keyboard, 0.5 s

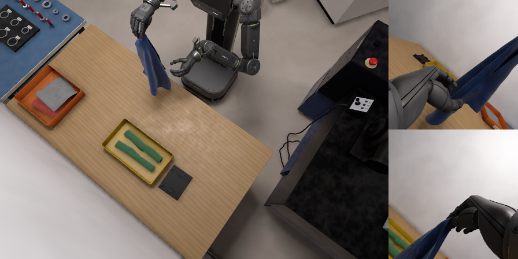R -206 790 607, -30 77 -57, -36 -64 -68, 0, tips 13 40 104, 19 45 106, 3 39 106, -11 38 102, -23 40 92. L -111 1058 634, -99 15 -5, -5 0 100, 27, tips 13 -19 104, 17 -59 105, 3 -59 105, -11 -59 102, -24 -61 92. Base. Camera 2095, 0 96 28, 100 0 0

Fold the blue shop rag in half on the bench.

L> a6 r1 w3 q1 x1
